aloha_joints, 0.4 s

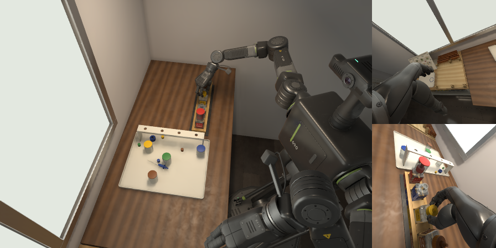R joints 94 115 -112 88 125 -52 -68, 230 -616 125, -1 1 -100, 91 41 -1, 24, tips 15 27 124, 24 65 125, 6 67 125, -9 41 57, -22 41 52. L joints 110 39 -54 87 74 -113 40, 477 235 560, 0 0 -100, -100 0 0, 96, tips 15 12 123, 21 -106 124, 4 -106 125, -13 -107 122, -28 -104 102. Torso joints 352. Base. Camera 618 339 1154, -17 -59 -79, -96 28 0
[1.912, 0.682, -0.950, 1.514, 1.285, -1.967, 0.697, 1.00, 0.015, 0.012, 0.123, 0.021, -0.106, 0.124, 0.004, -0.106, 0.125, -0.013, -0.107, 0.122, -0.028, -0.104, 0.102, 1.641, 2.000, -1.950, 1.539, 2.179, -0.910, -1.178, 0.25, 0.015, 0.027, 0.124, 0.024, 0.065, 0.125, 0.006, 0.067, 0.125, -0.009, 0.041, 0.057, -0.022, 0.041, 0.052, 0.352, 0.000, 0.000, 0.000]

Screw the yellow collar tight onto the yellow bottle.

[1.913, 0.680, -0.950, 1.514, 1.284, -1.967, 0.698, 1.00, 0.015, 0.012, 0.123, 0.021, -0.106, 0.124, 0.004, -0.106, 0.125, -0.013, -0.107, 0.122, -0.028, -0.104, 0.102, 1.326, 2.072, -1.827, 1.789, 1.852, -0.453, -0.389, 0.30, 0.014, 0.024, 0.124, 0.024, 0.068, 0.125, 0.006, 0.070, 0.125, -0.009, 0.040, 0.058, -0.022, 0.041, 0.053, 0.352, 0.000, 0.000, 0.000]
